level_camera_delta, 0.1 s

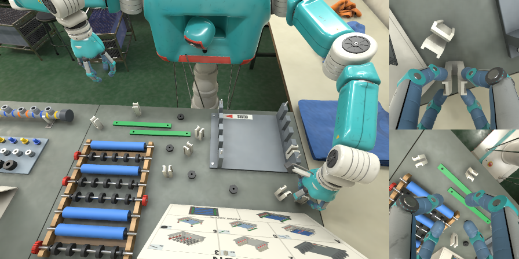R -308 402 499, 0 100 0, 99 0 -10, 41, tips 0 -27 123, 27 0 123, 0 27 123, -27 0 123. L 313 598 166, 0 100 -1, -28 1 96, 30, tips 0 21 123, 20 0 123, 0 -22 123, -22 0 123. Base. Camera 1417, -3 83 56, 100 3 0

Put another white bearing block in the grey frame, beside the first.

R500500500500500500501t500500500i500500500m500500500r500500500 L504475507500498501485t500496499i494500498m500505498r505500498 B500500500
